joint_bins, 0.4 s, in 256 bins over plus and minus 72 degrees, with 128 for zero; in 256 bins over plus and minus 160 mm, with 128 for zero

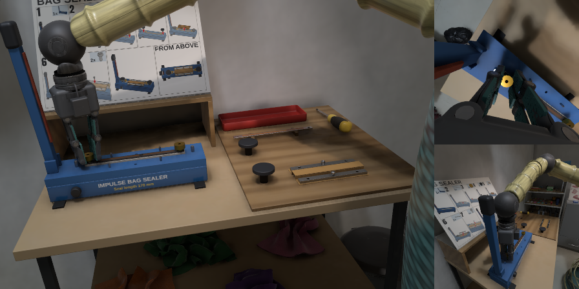R joints 113 10 56 75 -59 -71 68, 857 57 94, 0 -1 -100, -26 -97 1, 20. Torso joints 534. Base. Camera 81 422 435, 66 -64 -40, -72 -69 -7

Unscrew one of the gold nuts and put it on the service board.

122 131 138 128 119 123 54 0 129 128 128 128
